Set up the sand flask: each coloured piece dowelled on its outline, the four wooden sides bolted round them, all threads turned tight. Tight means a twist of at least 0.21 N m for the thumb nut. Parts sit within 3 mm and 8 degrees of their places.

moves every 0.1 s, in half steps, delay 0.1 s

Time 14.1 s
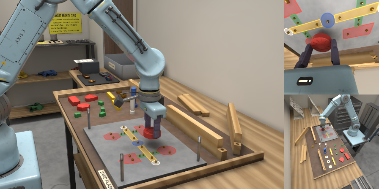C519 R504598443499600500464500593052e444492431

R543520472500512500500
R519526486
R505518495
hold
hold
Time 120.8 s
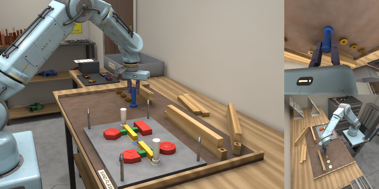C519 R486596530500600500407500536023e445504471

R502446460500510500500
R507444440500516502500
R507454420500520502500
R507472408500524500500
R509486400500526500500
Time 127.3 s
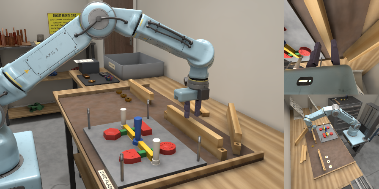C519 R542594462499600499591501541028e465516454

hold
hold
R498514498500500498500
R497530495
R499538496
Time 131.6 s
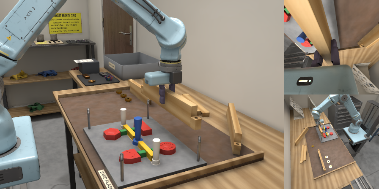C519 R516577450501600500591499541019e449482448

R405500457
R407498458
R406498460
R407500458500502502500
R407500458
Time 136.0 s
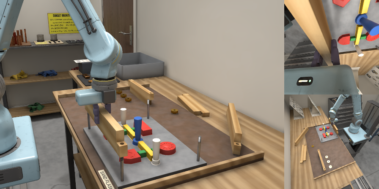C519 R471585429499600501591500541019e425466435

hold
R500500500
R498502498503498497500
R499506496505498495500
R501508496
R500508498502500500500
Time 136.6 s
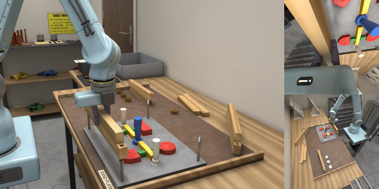C519 R471586429501600503591498542019e425466434

R500508498
R501508496
R501510496
R501510496
R501510496
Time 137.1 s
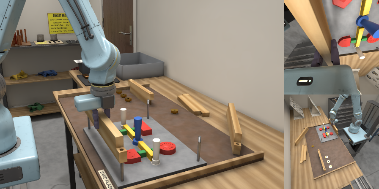C519 R471588429501600504591497541019e428467434

R503508497
hold
hold
R501504496
R502516498500500502500
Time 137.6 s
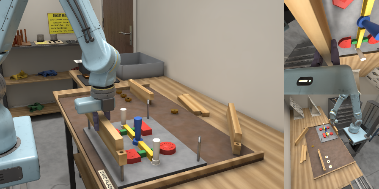C519 R471590429501600504591498541019e429468434

R502530502499500504500
R500540502497498503500
R498542500
R498538500498500502500
R500532500
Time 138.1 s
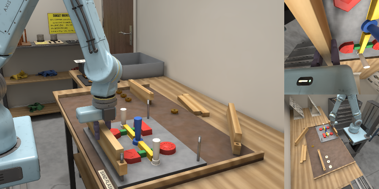C519 R471598430499600502591500542020e437472435

R500520500
R500510500
hold
hold
R500500500
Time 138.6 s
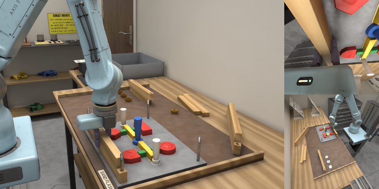C519 R471603429499600502591501542019e442475435

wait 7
R500500500500500500510
R500500500500500500508
hold
hold
hold
R502500502
R503494503
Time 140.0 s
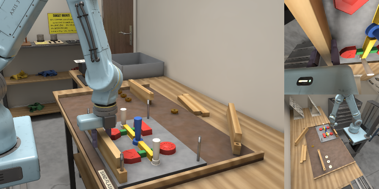C519 R471603430499600502591501542028e442475435

R504474501
R502450500
R502426502
R513414507500492498500
R551430519503470497500
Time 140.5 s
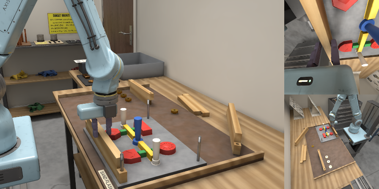C519 R472592430499600502591501542028e433470437

R589454533503448495500
R606480541504436493500
R600494540504434493511
R596500537502432490500
R593502536502432490500
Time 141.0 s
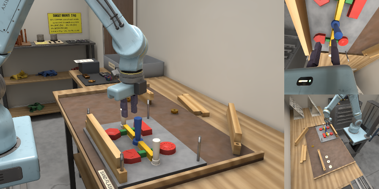C519 R493581438502600505562495578029e435471437

R587500535500434490500
R585500532501434488500
R583500534501434488500
R581500532499434487500
R581502532499434487500
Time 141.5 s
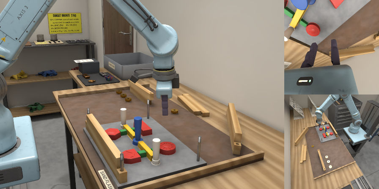C519 R517581447507599509502491600039e449480435

R581500532499434487500
R583500532497434485500
R585500534497434485500
R587502535497434485500
R587504533495436485500
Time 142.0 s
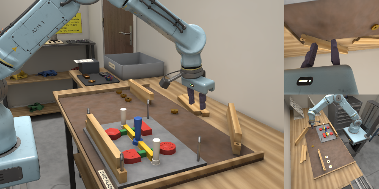C519 R540581456513598512442497581039e463493432

R591510536495438485500
R591520536495442485500
R581538532495448487500
R566552528495456487500
R547554520498468491500
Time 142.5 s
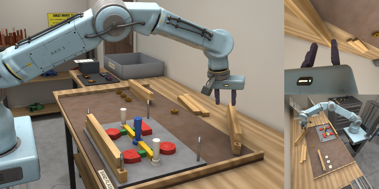C519 R564585465517597516408510537039e478516435

R530544514499484496500
R515524507499494496500
R505510503500498498500
hold
hold
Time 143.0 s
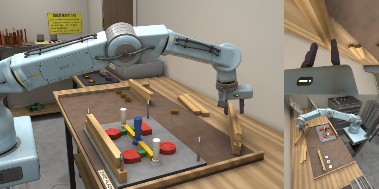C519 R571594468519597517403515521039e484531439

hold
hold
R497514503498502491505
R494528509495502485500
R498534510496500489500
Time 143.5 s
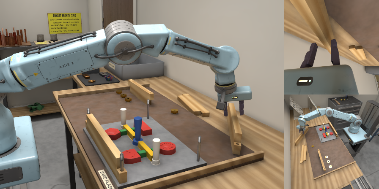C519 R571597469523596516404519522043e483529438

R506540509
R509540506
R509530504
R505520503
R503510503500500500460
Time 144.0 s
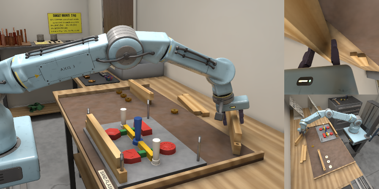C519 R572606471526595515405522522044e484532440

R502502500500500500460
R504500499500500500460
R504500499500500500463
hold
hold
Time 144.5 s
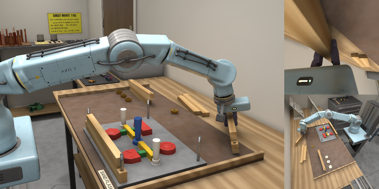C519 R573607471526595515405522522020e485535440

hold
hold
R492482498500498500500
R483464494500496502500
R464446486499490504500
R445446480498482508500
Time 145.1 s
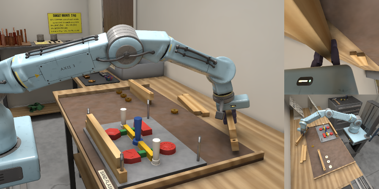C519 R571603470525596515405522520019e483530439

R430450473498474512500
R422458471498470512500
R420466471499470512500
R422470473499470512500
R422474473501470513500
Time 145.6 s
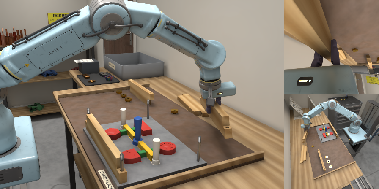C519 R553591464512598518401513497019e475510428

R422472473501470513500
R420470471501470513500e465458452
R416470470504470511500e461456451
R419474468504474509500e460458459
R424478472504480509500
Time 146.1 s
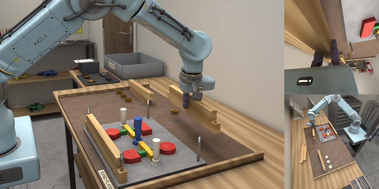C519 R531583456496598521405503469019e465497416

R441490479503488507500
R464502486
R483504492
R495502497
hold
